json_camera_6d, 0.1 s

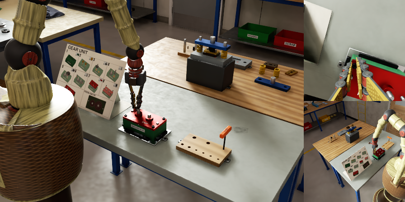R -75 19 1739, 0 87 50, 97 12 -21, 10. Base. Camera 981, 0 -87 -50
{"arm": {"position": [-0.075, 0.019, 1.739], "rotation": [0.248, -0.484, 0.839, 0.969, 0.124, -0.215], "gripper": 0.010}, "base": [0.000, 0.000, 0.000]}

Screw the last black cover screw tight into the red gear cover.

{"arm": {"position": [-0.075, 0.020, 1.738], "rotation": [0.557, -0.414, 0.720, 0.830, 0.277, -0.483], "gripper": 0.020}, "base": [0.000, 0.000, 0.000]}
